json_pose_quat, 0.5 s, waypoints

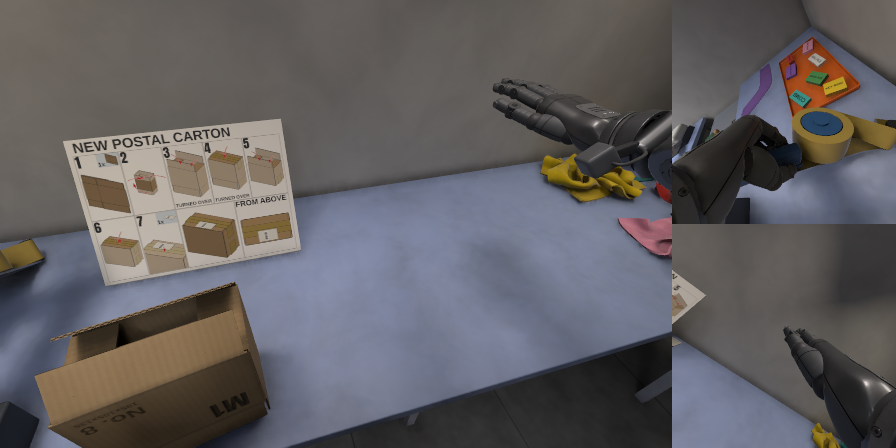R 559 -296 1114, 56 15 -82, 79 21 58, 30, tips 55 104 74, 27 144 96, 4 154 102, -17 145 98, -39 121 88. L 490 626 933, -1 -1 -100, 38 -93 1, 16, tips 16 -31 124, 20 -64 126, 4 -61 125, -13 -60 121, -28 -59 109. Base. Head -2 37. Camera 113 -1 1359, 75 -3 -66, -3 -100 0
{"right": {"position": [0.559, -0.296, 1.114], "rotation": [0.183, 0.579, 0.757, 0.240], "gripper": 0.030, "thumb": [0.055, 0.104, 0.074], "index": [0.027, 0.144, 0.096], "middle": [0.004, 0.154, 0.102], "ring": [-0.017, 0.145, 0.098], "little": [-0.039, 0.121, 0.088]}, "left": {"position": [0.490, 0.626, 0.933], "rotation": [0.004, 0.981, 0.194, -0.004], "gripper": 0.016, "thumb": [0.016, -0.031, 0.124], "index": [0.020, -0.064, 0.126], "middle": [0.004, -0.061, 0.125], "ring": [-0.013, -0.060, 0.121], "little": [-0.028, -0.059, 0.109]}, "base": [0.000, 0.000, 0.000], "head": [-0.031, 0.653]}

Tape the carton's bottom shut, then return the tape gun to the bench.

{"right": {"position": [0.558, -0.296, 1.114], "little": [-0.039, 0.123, 0.085]}, "left": {"position": [0.494, 0.630, 1.006], "rotation": [-0.011, 0.991, 0.131, 0.007], "gripper": 0.002, "thumb": [0.017, -0.053, 0.116], "index": [0.020, -0.049, 0.121], "middle": [0.004, -0.055, 0.123], "ring": [-0.013, -0.059, 0.121]}}
